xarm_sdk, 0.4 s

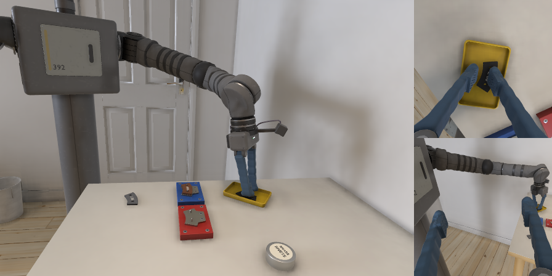R 324 -230 327, 2 100 -7, 99 -1 10, 124. L 716 291 24, 17 9 -98, 41 -91 -1, 17. Camera 1104 -162 328, -76 59 -28, 60 80 5
right.set_servo_cartesian([324.0, -229.7, 326.8, 124.5, -82.9, 144.6])
right.set_gripper_position(850)
left.set_servo_cartesian([716.1, 291.0, 23.6, -179.6, -11.2, 24.4])
left.set_gripper_position(119)

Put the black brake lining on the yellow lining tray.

left.set_servo_cartesian([714.3, 291.0, 45.9, -179.6, -11.7, 23.1])
